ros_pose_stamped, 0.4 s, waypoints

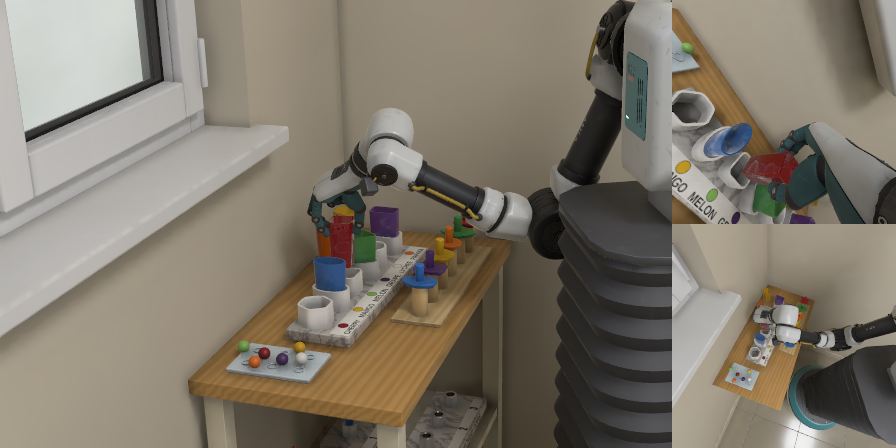R 469 -364 142, -11 -35 -93, 95 -31 0, 36, tips 15 20 124, 24 71 126, 6 71 125, -10 42 56, -22 41 51. Base. Camera 576 1447 809, -5 -94 -34, -100 7 -5
pose: {position: {x: 0.4688, y: -0.3642, z: 0.1417}, orientation: {x: 0.795, y: 0.577, z: -0.151, w: 0.112}}
gripper: {position: 0.0362}
thumb: {thumb_x: 0.0151, thumb_y: 0.0198, thumb_z: 0.1243}
index: {index_x: 0.0243, index_y: 0.0707, index_z: 0.1256}
middle: {middle_x: 0.0063, middle_y: 0.0713, middle_z: 0.1252}
ring: {ring_x: -0.0100, ring_y: 0.0421, ring_z: 0.0563}
little: {little_x: -0.0217, little_y: 0.0414, little_z: 0.0513}
base: {forward: 0.0000, left: 0.0000, turn_left: 0.000}

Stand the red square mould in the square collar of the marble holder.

pose: {position: {x: 0.4647, y: -0.3565, z: 0.1388}, orientation: {x: 0.835, y: 0.517, z: -0.161, w: 0.102}}
gripper: {position: 0.0214}
thumb: {thumb_x: 0.0160, thumb_y: 0.0317, thumb_z: 0.1224}
index: {index_x: 0.0227, index_y: 0.0633, index_z: 0.1237}
middle: {middle_x: 0.0060, middle_y: 0.0663, middle_z: 0.1236}
ring: {ring_x: -0.0101, ring_y: 0.0424, ring_z: 0.0560}
little: {little_x: -0.0213, little_y: 0.0414, little_z: 0.0512}
base: {forward: 0.0000, left: -0.0001, turn_left: 0.000}
